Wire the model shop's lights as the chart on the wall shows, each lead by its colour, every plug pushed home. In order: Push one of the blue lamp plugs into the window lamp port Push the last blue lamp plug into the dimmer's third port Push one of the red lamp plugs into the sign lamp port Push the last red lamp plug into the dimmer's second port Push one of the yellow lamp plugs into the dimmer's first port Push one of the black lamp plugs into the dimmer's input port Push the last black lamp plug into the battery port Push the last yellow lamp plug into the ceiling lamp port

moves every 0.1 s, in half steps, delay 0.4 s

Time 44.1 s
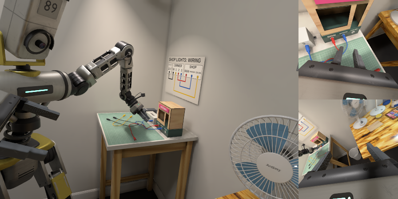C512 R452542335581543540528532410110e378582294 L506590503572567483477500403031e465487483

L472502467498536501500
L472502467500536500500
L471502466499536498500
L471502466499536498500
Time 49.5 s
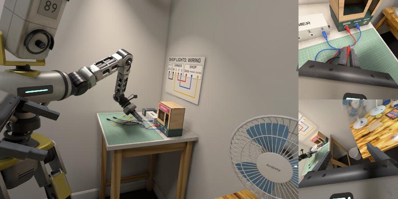C512 R452542335581543540528532410110e378582294 L495596521575565487483500401010e464497494

L514510559500464500500
L521514554502464499500
L524518540502470499500
L524518528500476500500
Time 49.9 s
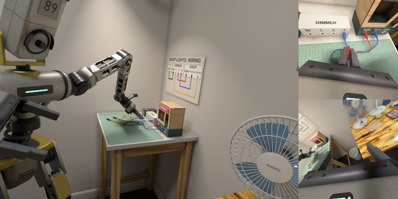C512 R452542335581543540528532410110e378582294 L496597535576565508511500401010e463498496

L520516516501486502500
L516512509501494502500
L510506505500498500500
hold
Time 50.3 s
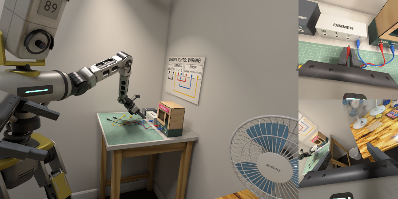C512 R452542335581543540528532410110e378582294 L501600545572565526534500406010e463500497

L500500500
Le493496505
hold
hold
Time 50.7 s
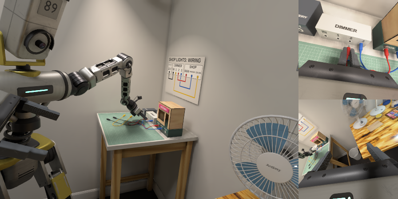C512 R452542335581543540528532410110e378582294 L504602547570565529538500408010e464502498

L510500503
L520500508
L522500509
L517498507
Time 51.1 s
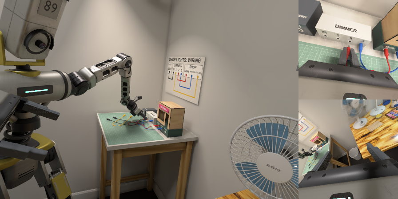C512 R452542335581543540528532410110e378582294 L504602547570565529538500408010e463502498

L515498506
L517498507
L520498508
L520498510
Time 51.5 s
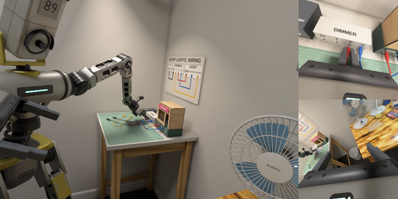C512 R452542335581543540528532410110e378582294 L507602548570565529538500408010e463502499

L520498508
L512498504
L505498502
L498498501
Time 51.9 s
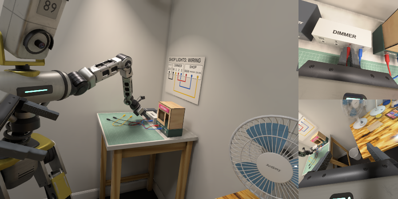C512 R452542334581543540528532410110e378582294 L509602549569566529538500408010e463503499

hold
L497498499
hold
hold
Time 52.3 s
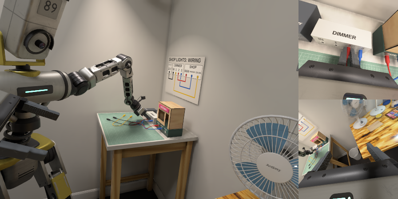C512 R452542335581543540528532410110e378582294 L509602549570566529538500408010e463503499

L498498501502500499516
hold
hold
hold
L494490496498498501505
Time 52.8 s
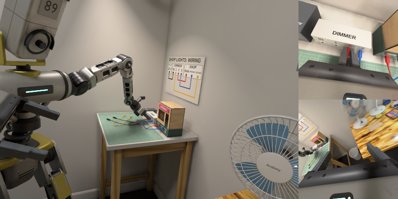C512 R452542335581543540528532410110e378582294 L509602549570565529538500408010e463503499

L483472493
L474458492500490500500
L468456494502476499500
L461462499500466500500
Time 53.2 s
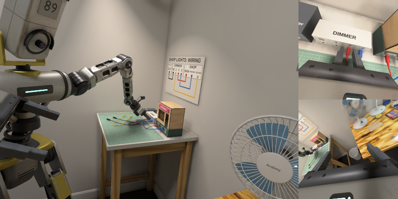C512 R452542335581543540528532410110e378582294 L509602549570565530538500408026e463503499

L451472504500462500500
L446482510500462500500
L444492515500462500500
L445498517502464499500
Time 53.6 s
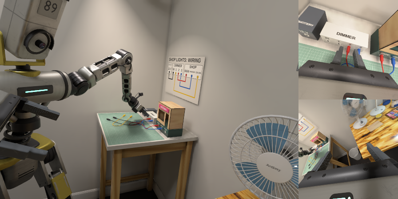C512 R452542335581543540528532410110e378582294 L504594548567565536547500411031e464496493

L443502520502464499500
L445504519500462500500
L445504519500462500500
L445508519500464500500
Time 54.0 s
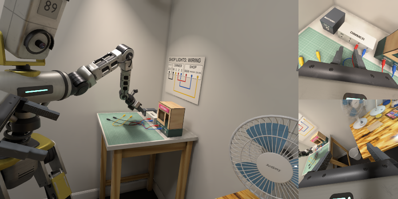C512 R452542335581543540528532410110e378582294 L493590550555565553569500428031e466491486

L447516518500464500500
L457524517500466500500
L473528514502472499500
L486528509500480500500
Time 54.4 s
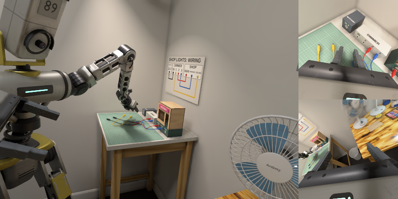C512 R452542335581543540528532410110e378582294 L483590553541564565585500447031e469492483

L495526504500488500500
L499518503
hold
hold
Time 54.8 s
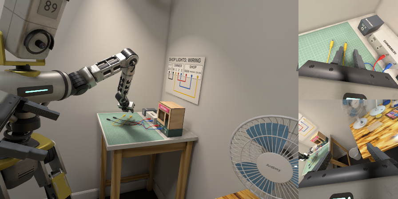C512 R452542335581543540528532410110e378582294 L472595557522564574596500472031e473497483

hold
L504510511501502502500
L506520523501504502500
L507528532500504500500
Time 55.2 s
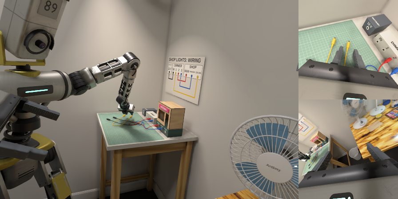C512 R452542335581543540528532410110e378582294 L471599558518564575597500477031e475501483

L509528533499504498500
L507524527
L505516520500502500500
L502508512
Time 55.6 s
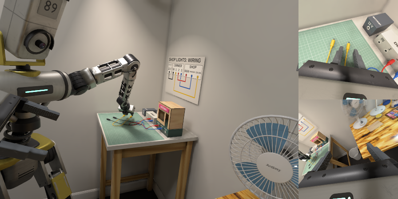C512 R452542335581543540528532410110e378582294 L472601561519564575597500475031e475503485

L502504506
L501502502
hold
L500500500500500500469
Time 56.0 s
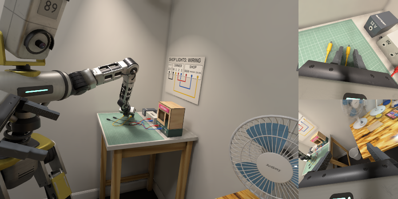C512 R452542335581543540528532410110e378582294 L473606566521564574596500473031e473508491

hold
hold
hold
L502498499
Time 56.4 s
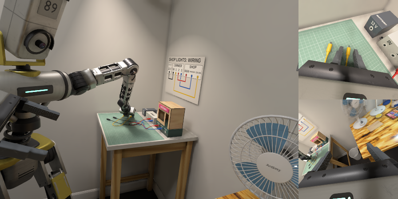C512 R452542335581543540528532410110e378582294 L473606567521564574596500473031e473509491

L506482498500502500500
L509466497500508500500
L516462492500520500500
L519466489500530500500
L525472485500534500500
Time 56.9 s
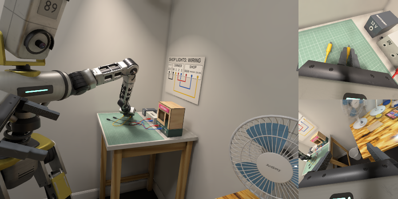C512 R452542335581543540528532410110e378582294 L474606567521564574596500473010e473509491

L529480479500536500500
L532488476500536500500
L533494474500536500500
L534500476500534500500
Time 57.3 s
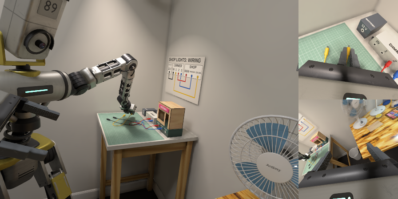C512 R452542335581543540528532410110e378582294 L477599565530564571592500461010e470502491

L535504477500534500500e485500518
L535506479500536500500
L536508481499536498500
L538512489499536498500
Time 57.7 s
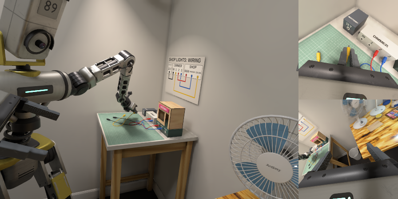C512 R452542335581543540528532410110e378582294 L483596560548564561578500438010e467499492

L536516494500534500500
L529516498500530500500
L523514500500522500500
L518512502500514500500
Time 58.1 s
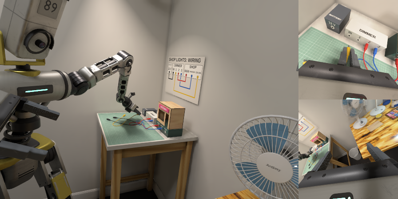C512 R452542335581543540528532410110e378582294 L491597556562564546560500420010e464499496

L516510505
L510506503
hold
hold
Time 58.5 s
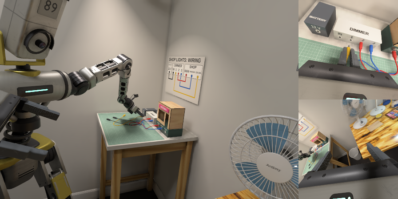C512 R452542335581543540528532410110e378582294 L498600555570564532541500409010e463504500

hold
hold
L510500505
L520500510
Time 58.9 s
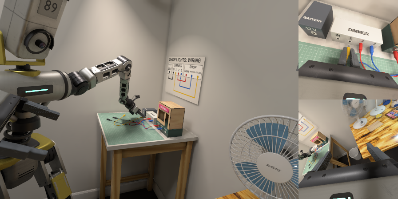C512 R452542335581543540528532410110e378582294 L500602556571564530538500408010e463506501

L522500509
L519500506
L516498505
L515498507
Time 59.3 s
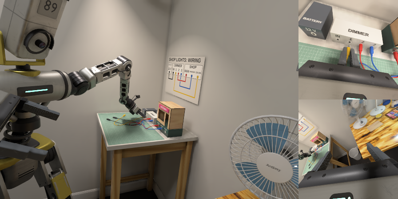C512 R452542334581543540528532410110e378582294 L501602557571564530539500408010e463506501

L518498509
L520498510
hold
hold
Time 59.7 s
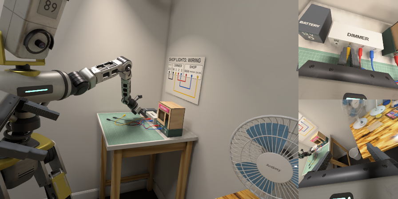C512 R452542334581543540528532410110e378582294 L504602558571564530539500408010e463507502

L505498502
L498498501
L497498499
hold
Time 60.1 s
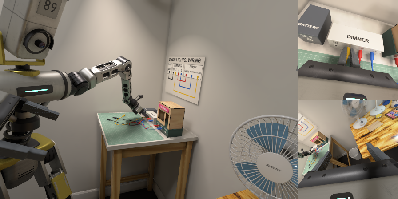C512 R452542334581543540528532410110e378582294 L506602558570565529538500408010e463507502

hold
L498498501500500500516
hold
hold
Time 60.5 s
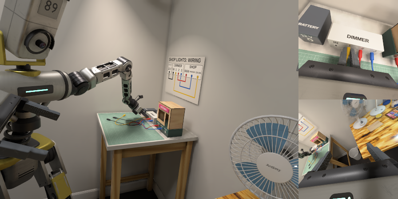C512 R452542335581543540528532410110e378582294 L506602558571564530539500408010e463507502

hold
L495490498500500500504
L485474493500498500500
L480464492500488500500
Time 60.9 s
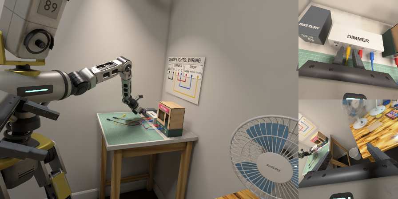C512 R452542334581543540528532410110e378582294 L505602558571564530539500408026e463507502

L479468495500474500500
L480476496500464500500
L479480495500462500500
L479482495500462500500
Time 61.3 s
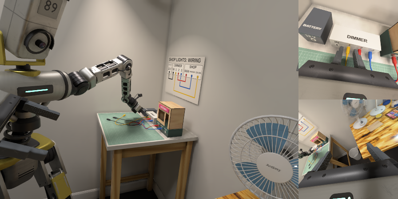C512 R452542335581543540528532410110e378582294 L503598558570564531540500408030e463505500

L475484496500462500500
L473486496500462500500
L472488497500462500500
L473492495500462500500
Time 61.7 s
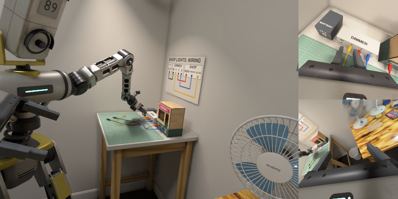C512 R452542335581543540528532410110e378582294 L499593556561564548562500422030e466497493

L471496495500462500500
L469498496500462500500
L469500496500462500500
L469500496501460502500
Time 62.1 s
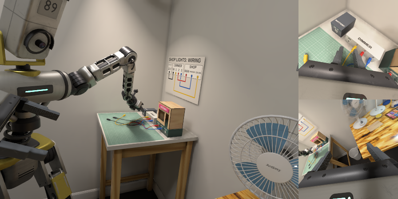C512 R452542335581543540528532410110e378582294 L493590556545564563582500442030e470494484

L470502498500460500500
L470502498502462499500
L469502496500462500500
L469500496500462500500
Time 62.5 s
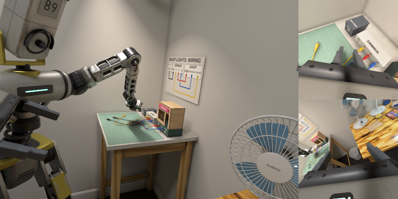C512 R452542335581543540528532410110e378582294 L486590555525564573595500467030e477496474

L469500496500462500500
L469502496501462502500
L469502496501462502500
L469500496500462500500
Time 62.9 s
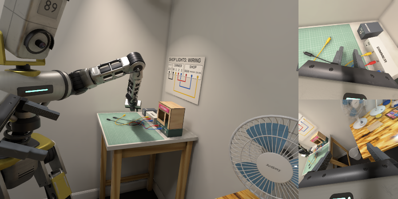C512 R452542335581543540528532410110e378582294 L480590554504563577600500496030e483502463

L469500496500462500500
L469502496500462500500
L468502494501462502500
L468502494501462502500
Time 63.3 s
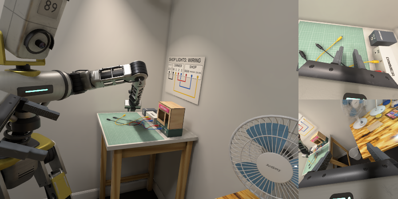C512 R452542334581543540528532410110e378582294 L473590553481563575597500524030e488512454

L468500494500462500500
L469502496500462500500
L469502496500462500500
L469504496500462500500
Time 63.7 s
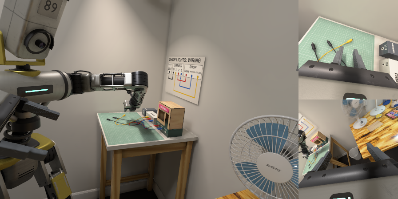C512 R452542335581543540528532410110e378582294 L466591552461563567587500550030e491522450

L471508495500460500500
L473514495500460500500
L477518495500462500500
L482520498500466500500
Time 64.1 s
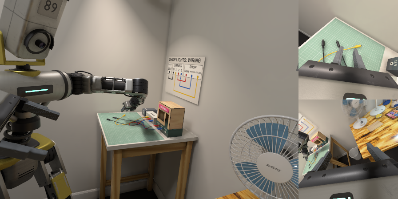C512 R452542335581543540528532410110e378582294 L460591550444563554569500572030e491530453

L487520500500472500500
L491518499500480500500
L496518499498490501500
L498516501
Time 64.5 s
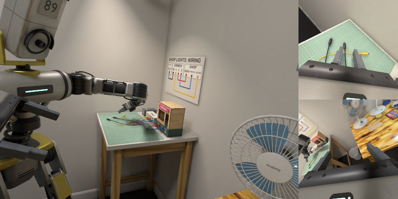C512 R452542335581543540528532410110e378582294 L454594549431563536546500589030e490537460

L498508501500500500500
hold
hold
hold
